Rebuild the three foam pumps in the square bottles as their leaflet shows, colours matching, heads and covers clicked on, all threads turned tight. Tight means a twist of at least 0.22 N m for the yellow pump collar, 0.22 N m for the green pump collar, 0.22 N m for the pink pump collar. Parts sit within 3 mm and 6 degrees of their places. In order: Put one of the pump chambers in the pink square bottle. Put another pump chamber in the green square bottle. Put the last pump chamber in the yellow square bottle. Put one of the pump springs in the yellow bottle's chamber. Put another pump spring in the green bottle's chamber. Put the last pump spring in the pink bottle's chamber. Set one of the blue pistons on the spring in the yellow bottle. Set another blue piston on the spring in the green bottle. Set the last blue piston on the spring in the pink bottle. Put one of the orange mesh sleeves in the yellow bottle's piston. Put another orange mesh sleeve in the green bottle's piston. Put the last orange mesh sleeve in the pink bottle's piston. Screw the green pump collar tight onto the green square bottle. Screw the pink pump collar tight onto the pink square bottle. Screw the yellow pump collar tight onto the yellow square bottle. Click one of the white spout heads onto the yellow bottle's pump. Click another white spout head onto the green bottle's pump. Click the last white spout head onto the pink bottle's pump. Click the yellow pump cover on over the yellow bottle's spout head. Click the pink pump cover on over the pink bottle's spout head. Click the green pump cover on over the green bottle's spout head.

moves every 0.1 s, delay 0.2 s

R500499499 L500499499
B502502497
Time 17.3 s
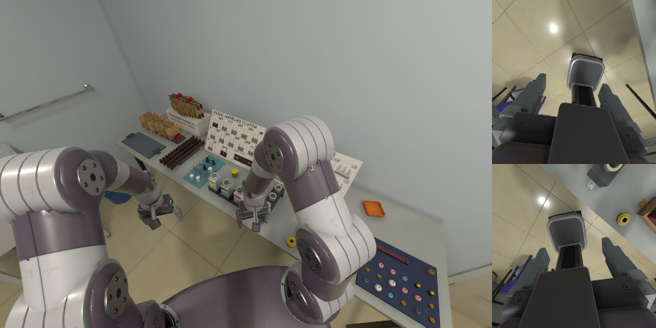C546 R506668331500600499597500524094e519547305 L424659329500600500597500523094e436547286

B507508488
B513515476
B520523463
R497500501 L497501501 B527530452
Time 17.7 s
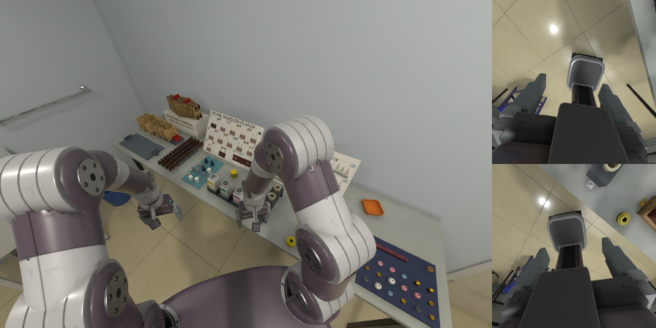C546 R505668331500600500597500524094e518547306 L424658329499600501597500523094e434547287

B533535443
B538540434
B541543428
B544546423
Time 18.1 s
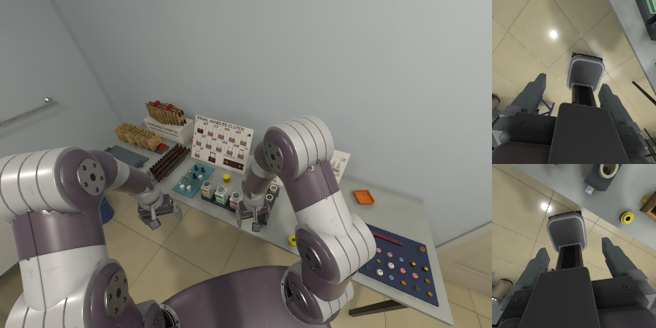C546 R506668331500600500597500524094e519547306 L424658329500600501597500523094e435547287

B546547421
B546547422
B545547422
B542545427
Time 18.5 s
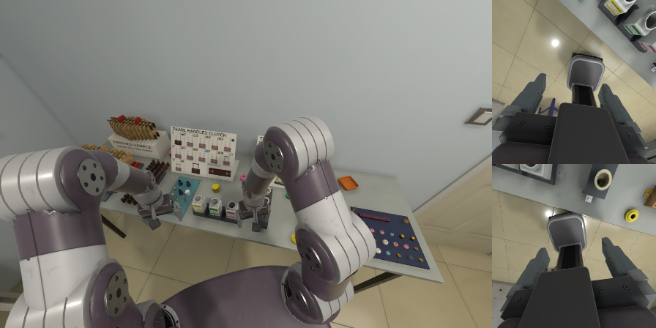C546 R506668331500600499597500524094e521547305 L425658329500600500597500523094e438547284

B538541433
B534536441
B529530450
B522524461
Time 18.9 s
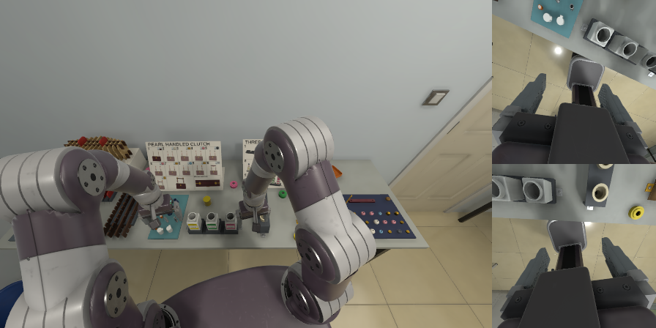C546 R506668331501600499597500524094e521547305 L425659329500600500597500523094e437547286

B515517472
B508509485
hold
hold
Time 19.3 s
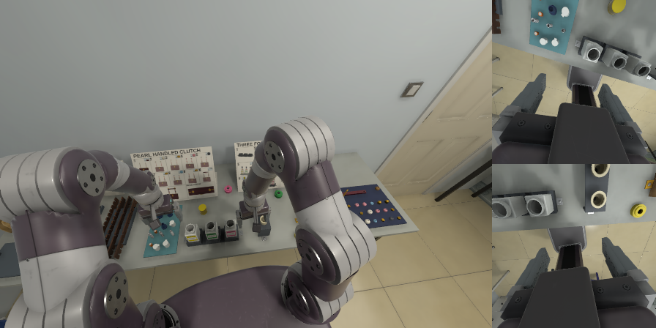C547 R506668330501600499597500524094e521547304 L425659328500600500597500523094e437547285

hold
hold
hold
hold
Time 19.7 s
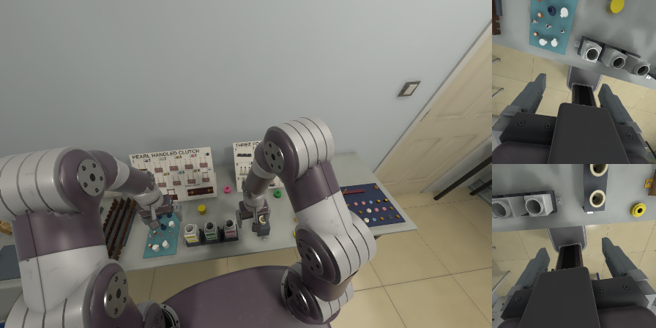C546 R505668331500600499597500524094e519547305 L424658329500600500597500523094e435547287

hold
hold
hold
hold
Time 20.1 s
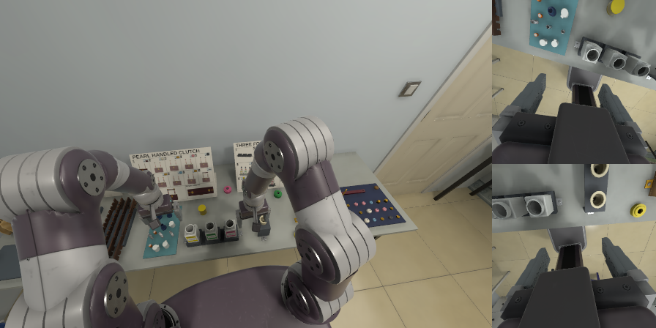C546 R506668331500600499597500524094e519547305 L424658329500600500597500523094e436547286

R504501511500500500460
R509503524500500500460
R513512534500501500474
R515522539501501500500
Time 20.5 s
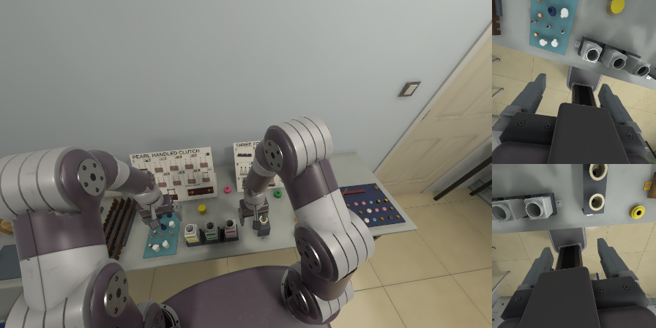C546 R507668335500600499597500524064e520548307 L424658329500600500597500523094e436547287

R516529542
R516531541
R515532539
R514531536502501500500
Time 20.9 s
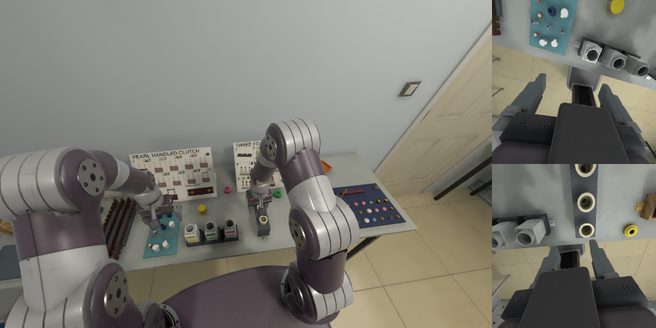C546 R512678351500600499597500523053e521557320 L424659329500600500597500523094e435547286

R511527527
R508522518
R504512509
hold
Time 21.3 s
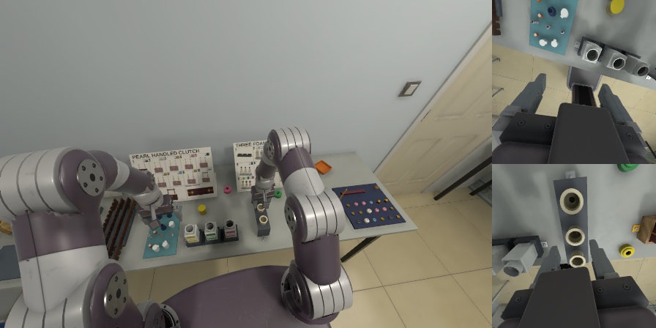C546 R518692365500600499598500522053e524572334 L424658329500600500597500523094e435547286

hold
R500499499
hold
hold
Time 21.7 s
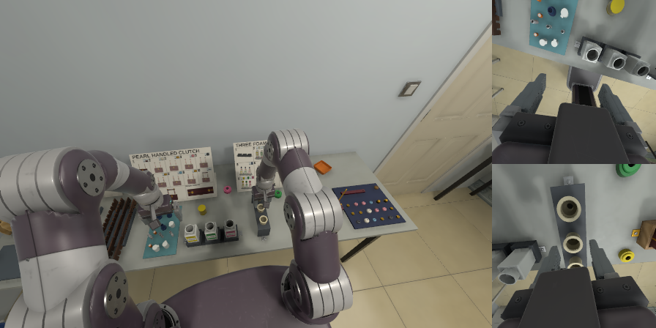C546 R518693366500600500597500522053e524573335 L424658329500600500597500523094e436547286

R499506498
R499513497
R499515497
R500512498
R500506499
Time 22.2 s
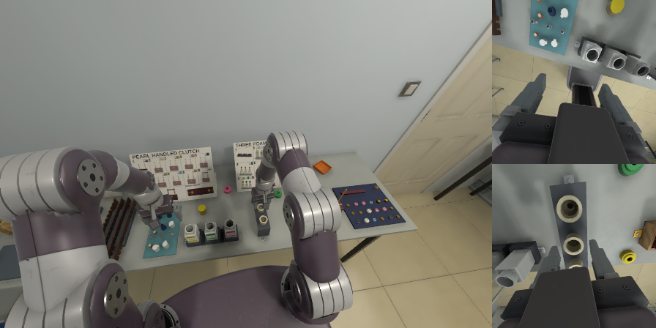C546 R518697365500600500597500522053e524577336 L424658329500600500597500523094e435547286

hold
hold
hold
hold
hold
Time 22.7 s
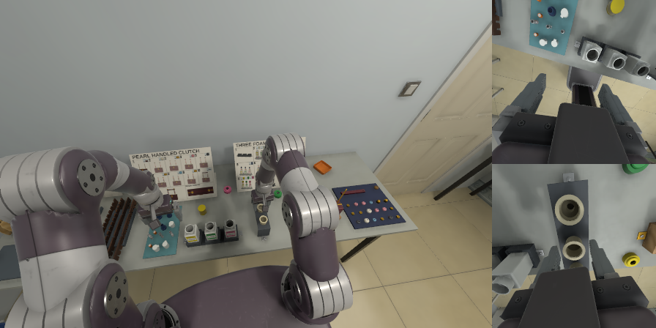C546 R518699365500600500597500522053e524578337 L424658329500600500597500523094e436547286

R500498499
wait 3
R500499499500500500482
hold
hold
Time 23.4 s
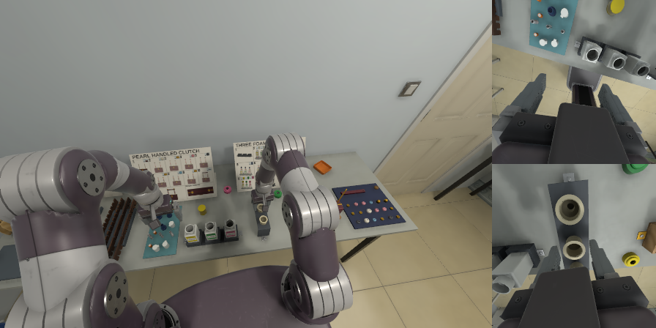C546 R517699365500600500597500522053e524578337 L424658329500600500597500523094e435547286

hold
hold
R501500499500500500497
hold
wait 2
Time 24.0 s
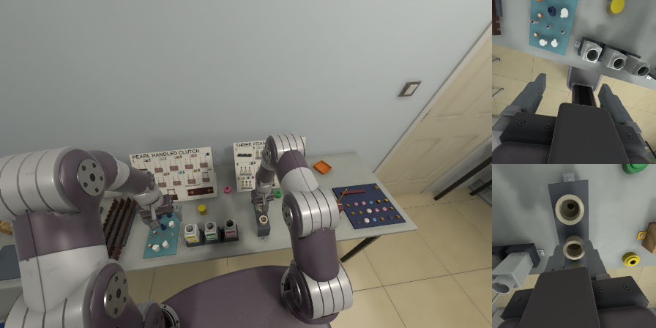C546 R518699365500600500597500522038e524578337 L424658329500600500597500523094e436547286

R500487499500500500496 L494492493500498500500
R500474499 L486486487500496500500
R500462498 L477485478500494500500
R500458498 L470489471500493500500
R500456499 L467493470500492500500
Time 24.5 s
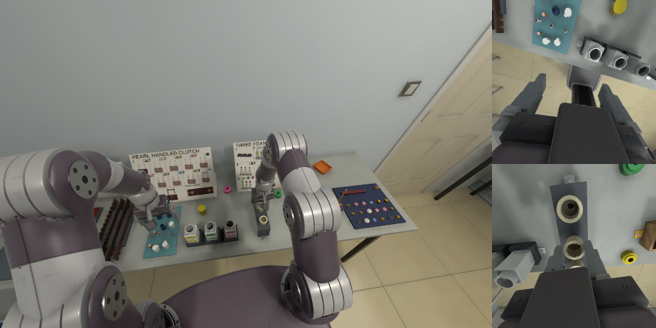C547 R517692365500600500597500522038e524570332 L420655325500600501596500527094e434544280

R498457498 L468497471499492500500
R488461493 L475501477499493500500
R478467486 L483503484499495501500
R469473481 L491503491
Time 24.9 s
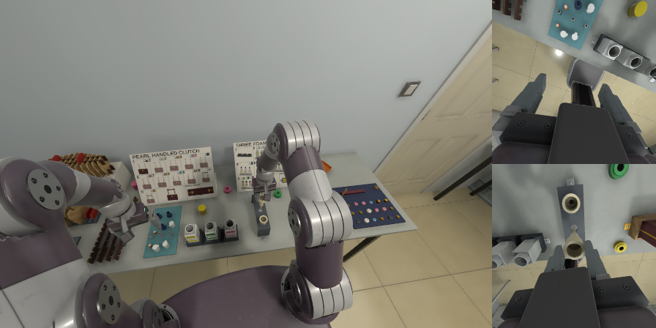C546 R517674365500600501597500522038e525558324 L407653314501600501593499538094e429542274

R464479478
R462484476
R461487476 L501499499
R461491475
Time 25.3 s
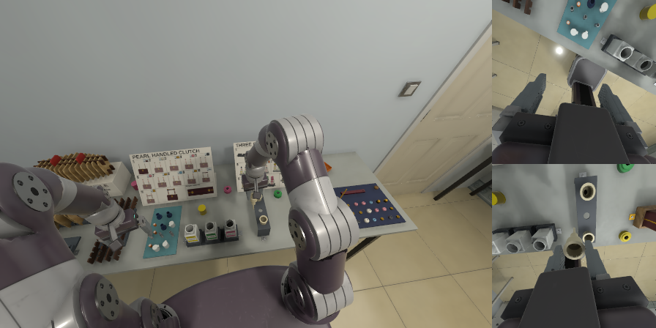C546 R503664357501600501598499522038e519552315 L404654311500600500591500541094e428543274

R460494475
R463502477
R468511480
R481523488
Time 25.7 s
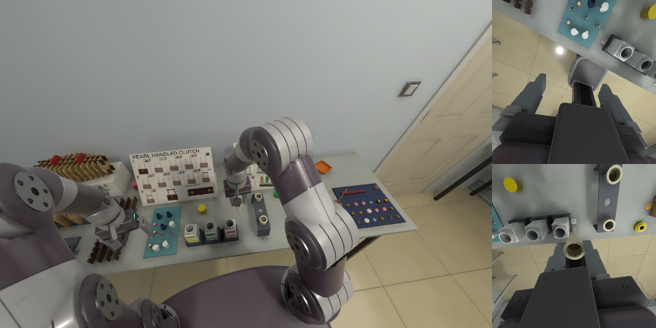C546 R489661348501600501598499522038e513550310 L404654311500600500591500541094e428542274

R493532495
R500536498
R501536499
R501532499
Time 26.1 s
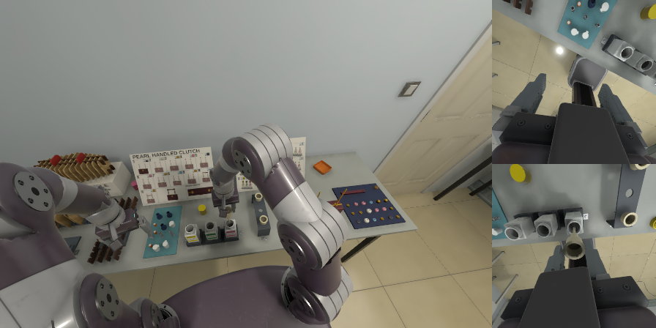C546 R480671343501600500597499522038e504558313 L404654311500600500591500541094e428543274

R501524499
R501513499
R501505499
hold
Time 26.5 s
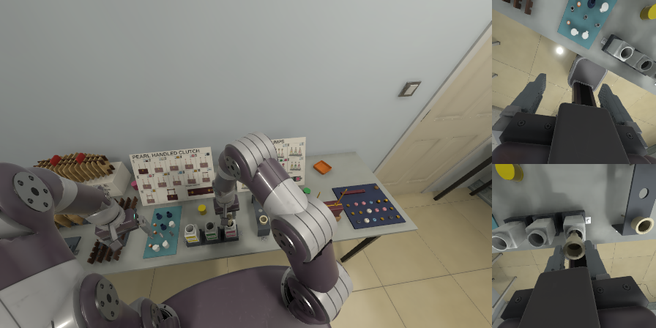C546 R480683343500600500597500522038e501564316 L404654311500600500591500541094e428542274

hold
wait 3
L502498499
hold
hold
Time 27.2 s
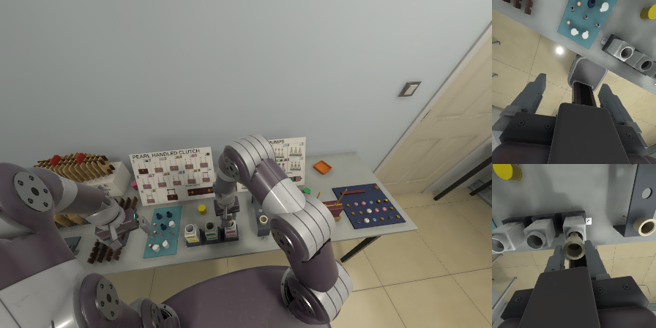C546 R480684343500600500597500522038e501565317 L404654311500600500591500541094e428542274

hold
R502502499
R503507499
R502513499
R501518499
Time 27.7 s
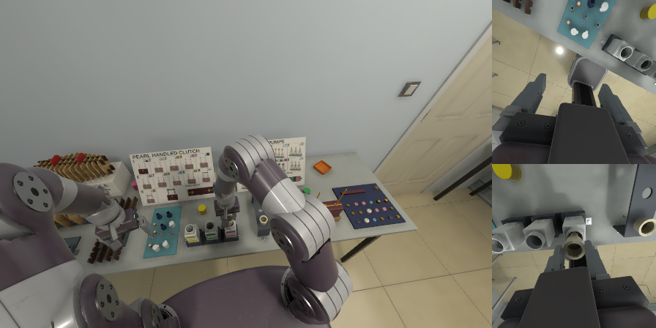C546 R480685343500600500597500522038e501565317 L404654311500600500591500541094e428542274

R501519500
R501517500
R501510499
hold
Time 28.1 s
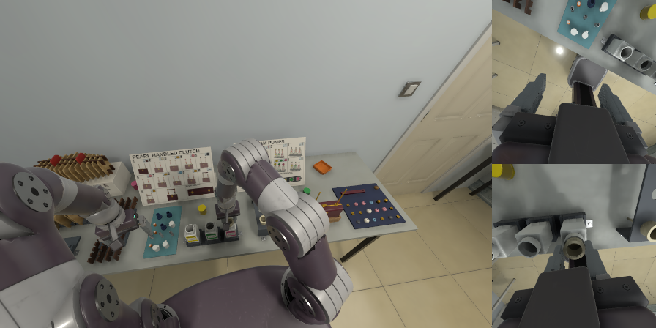C546 R481693343500600500597500522038e498572321 L404654311500600500591500541094e429542274

hold
hold
hold
hold
R501499500500500500515
